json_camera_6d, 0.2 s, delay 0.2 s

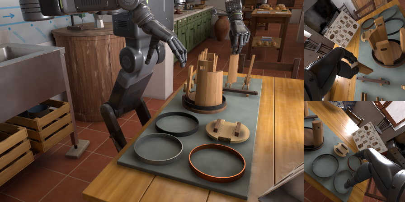R 43 -130 830, 2 91 41, 98 7 -20, 96, tips 15 -12 123, 21 106 124, 4 106 125, -13 107 122, -28 104 102. L 385 -233 1172, 2 93 37, -7 -37 93, 9, tips 15 -34 124, 24 -58 125, 6 -58 125, -10 -43 56, -22 -42 51. Base. Camera 1315, -2 -91 -41
{"right": {"position": [0.043, -0.130, 0.830], "rotation": [0.209, -0.408, 0.889, 0.978, 0.066, -0.200], "gripper": 0.096, "thumb": [0.015, -0.012, 0.123], "index": [0.021, 0.106, 0.124], "middle": [0.004, 0.106, 0.125], "ring": [-0.013, 0.107, 0.122], "little": [-0.028, 0.104, 0.102]}, "left": {"position": [0.385, -0.233, 1.172], "rotation": [-0.997, 0.049, -0.058, -0.072, -0.368, 0.927], "gripper": 0.009, "thumb": [0.015, -0.034, 0.124], "index": [0.024, -0.058, 0.125], "middle": [0.006, -0.058, 0.125], "ring": [-0.010, -0.043, 0.056], "little": [-0.022, -0.042, 0.051]}, "base": [0.000, 0.000, 0.000]}

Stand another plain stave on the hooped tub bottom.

{"right": {"position": [0.043, -0.130, 0.829], "rotation": [0.209, -0.408, 0.889, 0.978, 0.065, -0.200], "gripper": 0.096, "thumb": [0.015, -0.012, 0.123], "index": [0.021, 0.106, 0.124], "middle": [0.004, 0.106, 0.125], "ring": [-0.013, 0.107, 0.122], "little": [-0.028, 0.104, 0.102]}, "left": {"position": [0.381, -0.213, 1.132], "rotation": [-0.925, 0.177, -0.335, -0.377, -0.332, 0.865], "gripper": 0.000, "thumb": [0.016, -0.046, 0.120], "index": [0.023, -0.051, 0.123], "middle": [0.005, -0.052, 0.122], "ring": [-0.010, -0.043, 0.056], "little": [-0.021, -0.041, 0.051]}, "base": [0.000, 0.000, 0.000]}
